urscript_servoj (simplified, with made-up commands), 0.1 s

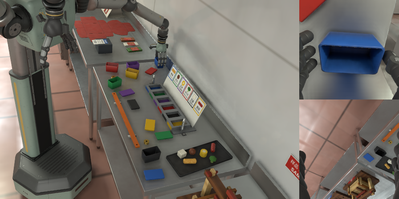R joints -15 146 35 101 -84 54 41, 455 -310 549, 0 0 -100, 0 100 0, 126, tips 0 -75 145, 23 74 147, 0 74 147, -23 74 147. L joints 74 70 -120 39 -53 29 28, 370 770 48, 0 1 -100, -74 67 0, 98, tips 0 59 145, 23 -57 146, 0 -57 146, -23 -57 146. Torso joints 821. Base. Camera 1215 -1037 1101, -36 73 -58, 86 50 11
right: servoj([-0.2537, 2.5549, 0.6143, 1.7710, -1.4630, 0.9452, 0.7085])
right: rq_move(0)
right: set_thumb([0.000, -0.075, 0.145])
right: set_index([0.023, 0.074, 0.147])
right: set_middle([0.000, 0.074, 0.147])
right: set_ring([-0.023, 0.074, 0.147])
left: servoj([1.2916, 1.2250, -2.0965, 0.6855, -0.9261, 0.5046, 0.4948])
left: rq_move(57)
left: set_thumb([0.000, 0.059, 0.145])
left: set_index([0.023, -0.057, 0.146])
left: set_middle([0.000, -0.057, 0.146])
left: set_ring([-0.023, -0.057, 0.146])
set_torso([0.821])
set_base([0.000, 0.000, 0.0000])

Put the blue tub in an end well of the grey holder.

left: servoj([1.2799, 1.2103, -2.1035, 0.6531, -0.9208, 0.5287, 0.4897])
left: rq_move(58)
left: set_thumb([0.000, 0.057, 0.145])
left: set_index([0.023, -0.056, 0.146])
left: set_middle([0.000, -0.056, 0.146])
left: set_ring([-0.023, -0.056, 0.146])
